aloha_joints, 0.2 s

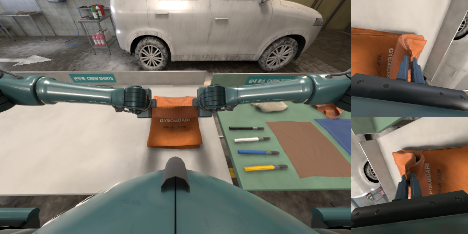R joints 93 35 -107 114 -138 70 2, 524 -109 1009, 66 2 -75, -75 -1 -66, 7. L joints 93 36 -108 115 -138 72 3, 523 120 1007, 66 2 -75, 75 1 66, 7. Torso joints 466. Base. Head 0 48. Camera 108 0 1392, 67 0 -74, 0 -100 0
[1.618, 0.628, -1.885, 2.004, -2.410, 1.260, 0.058, 0.07, 1.617, 0.615, -1.876, 1.993, -2.402, 1.230, 0.029, 0.07, 0.466, 0.000, 0.000, 0.000, 0.000, 0.837]

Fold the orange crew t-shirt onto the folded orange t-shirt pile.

[1.584, 0.629, -1.905, 2.043, -2.467, 1.281, 0.110, 0.04, 1.596, 0.616, -1.909, 2.034, -2.457, 1.241, 0.087, 0.04, 0.465, 0.000, 0.000, 0.000, -0.003, 0.836]
